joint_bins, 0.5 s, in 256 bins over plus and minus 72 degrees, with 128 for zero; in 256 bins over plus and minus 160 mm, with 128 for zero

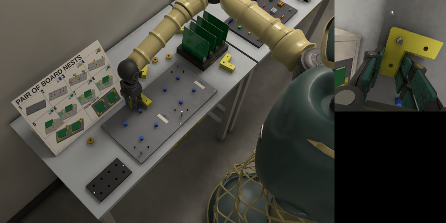R joints 91 42 74 104 -93 -75 1, 731 -147 28, 0 0 -100, -88 47 0, 30. Torso joints 712. Base. Camera 379 590 1317, 13 -49 -86, -97 -26 0

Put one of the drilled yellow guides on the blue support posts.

128 128 128 128 128 128 128 90 128 128 128 128
